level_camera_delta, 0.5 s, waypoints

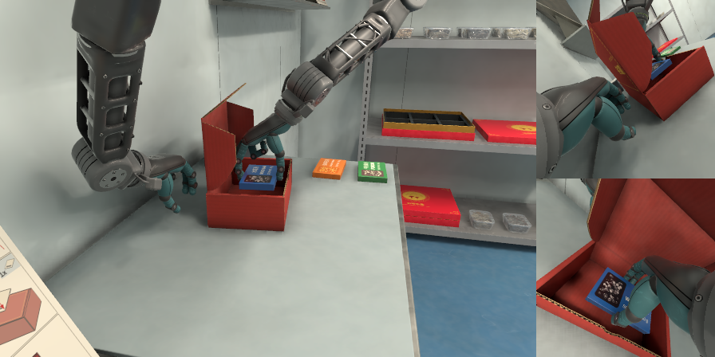R -19 319 874, 0 100 0, -99 0 11, 70, tips 16 5 125, 24 90 125, 6 90 125, -10 43 55. L -176 336 780, 17 90 40, -36 43 -83, 36, tips 15 -22 124, 24 -72 125, 6 -72 125, -10 -40 66. Base. Camera 1254, 0 35 94, 100 0 0

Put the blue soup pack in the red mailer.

R491554497499501501485t500516500i500493500m500492499r500500500 Lt500500500m500501500r500500499
